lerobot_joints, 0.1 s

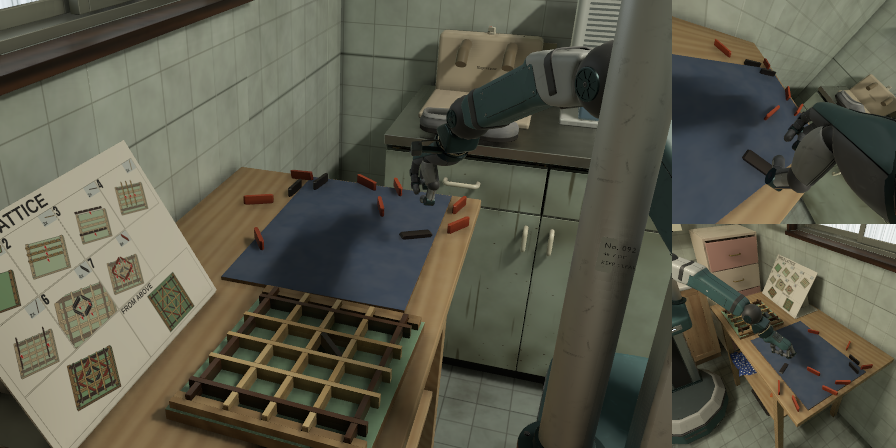R joints -42 48 72 22 10, 578 501 90, -6 8 -99, 82 57 0, 16, tips 18 25 106, 17 69 108, 6 44 75. Torso joints 545. Base. Camera -631 195 662, 83 33 -45, 38 -93 1
{"j1.pos": -42.4, "j2.pos": 48.2, "j3.pos": 72.0, "j4.pos": 22.4, "j5.pos": 9.8, "grip.pos": 17, "thumb_x.pos": 17.5, "thumb_y.pos": 25.3, "thumb_z.pos": 106.4, "index_x.pos": 17.4, "index_y.pos": 68.6, "index_z.pos": 107.5, "middle_x.pos": 5.9, "middle_y.pos": 43.7, "middle_z.pos": 74.6, "t1.pos": 545.4, "forward.pos": 0.0, "left.pos": 0.0, "turn_left.pos": 0.0}

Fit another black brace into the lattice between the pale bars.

{"j1.pos": -42.4, "j2.pos": 48.5, "j3.pos": 72.4, "j4.pos": 21.5, "j5.pos": 9.8, "grip.pos": 16, "thumb_x.pos": 17.4, "thumb_y.pos": 25.5, "thumb_z.pos": 106.0, "index_x.pos": 17.3, "index_y.pos": 68.7, "index_z.pos": 107.6, "middle_x.pos": 5.9, "middle_y.pos": 44.0, "middle_z.pos": 73.8, "t1.pos": 545.3, "forward.pos": 0.0, "left.pos": 0.0, "turn_left.pos": 0.0}
